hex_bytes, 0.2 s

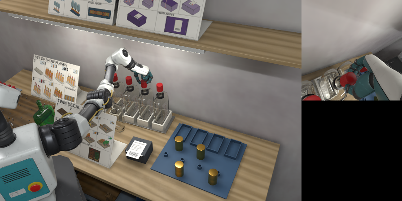R -122 1020 1373, 0 100 0, 99 0 13, 27, tips 13 25 124, 24 68 125, 5 68 125, -10 43 56, -22 41 51. Base. Camera 1328, -5 65 76, 100 8 0

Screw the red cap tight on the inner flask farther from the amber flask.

7FF8077F4800800800DEF8037D581280681880580081A80B800800800800800800800800800
